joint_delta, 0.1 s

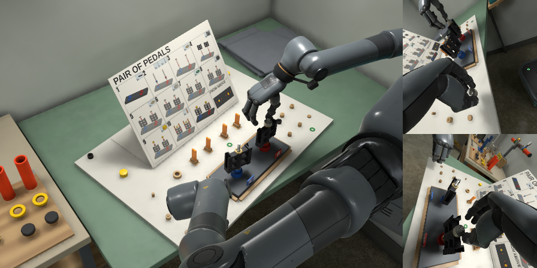R joints 29 67 -49 131 60 -52 6, 465 -106 152, 0 0 -100, 51 86 0, 28, tips 14 24 123, 25 68 125, 6 69 124, -13 40 66. L joints 28 92 -63 133 89 -27 -34, 384 220 77, -1 0 -100, -31 95 0, 17, tips 17 -29 124, 25 -61 125, 6 -62 125, -13 -41 59. Torso joints 720. Base. Camera -31 740 1045, 46 -54 -71, -76 -66 0

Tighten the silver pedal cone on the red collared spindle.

R488486487530451487541499t503501500i500501500m500500500r500501499 L500501500499506501494485t501494499i500503499m500503499r500500500 B500500500
